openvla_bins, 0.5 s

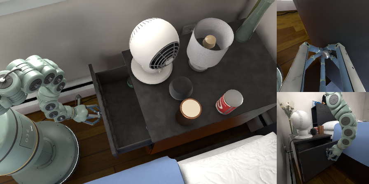R -221 133 1313, 58 12 81, 52 71 -48, 0, tips 0 -6 187, 5 -2 187, 3 5 188, -3 5 187, -4 -1 185. Camera 1373, 0 -37 -93

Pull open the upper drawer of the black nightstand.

129 128 128 128 128 128 0 128 104 140 160 117 148 146 153 148 110 152 148 96 117 147
